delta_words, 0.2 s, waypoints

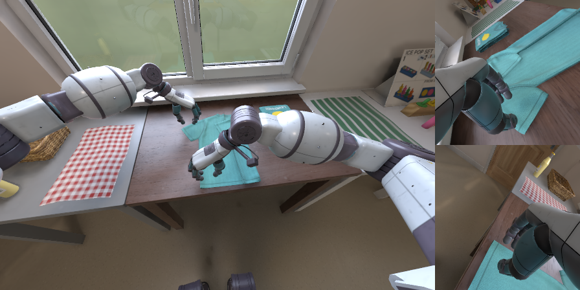R -35 500 251, 0 100 0, -99 0 -15, 35, tips 21 31 153, 30 86 155, 6 85 154. L -147 500 547, 1 100 0, -99 1 -13, 34, tips 21 -31 153, 30 -85 155, 6 -86 155. Base. Head -8 52. Camera 562, 0 79 62, 100 0 0

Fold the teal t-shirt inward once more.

R left 2 down 1 near 1 tipaway 0 close 1t500500500i500500500m500500500 L left 3 down 2 near 2 tipaway 0 close 1t500500500i500500500m500501500 B500500500 E500500
